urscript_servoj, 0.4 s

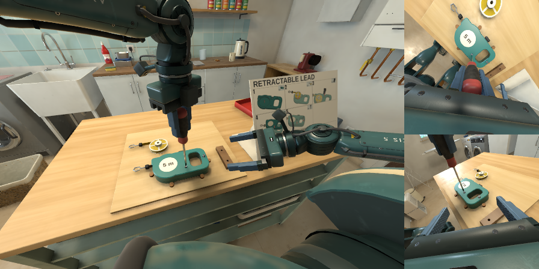R joints 63 109 -80 140 -27 22 -77, 337 -227 109, 51 77 -38, 83 -56 -1, 110. L joints 135 -5 -112 80 -41 80 100, 387 -90 198, 0 0 -100, 50 -87 0, 29. Torso joints 309. Base. Camera 109 -33 399, 73 -30 -62, -38 -93 0
servoj([1.1029, 1.8951, -1.3906, 2.4520, -0.4659, 0.3893, -1.3395]) # right
rq_move(1) # right
servoj([2.3517, -0.0790, -1.9481, 1.3884, -0.7098, 1.3893, 1.7487]) # left
rq_move(188) # left
set_torso([0.309])
set_base([0.000, 0.000, 0.0000])

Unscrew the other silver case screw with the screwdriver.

servoj([1.1018, 1.8942, -1.3900, 2.4518, -0.4668, 0.3884, -1.3385]) # right
servoj([2.2303, -0.0393, -1.8017, 1.3882, -0.8752, 1.4814, 0.9366]) # left
rq_move(254) # left
set_base([0.000, 0.000, 0.0001])
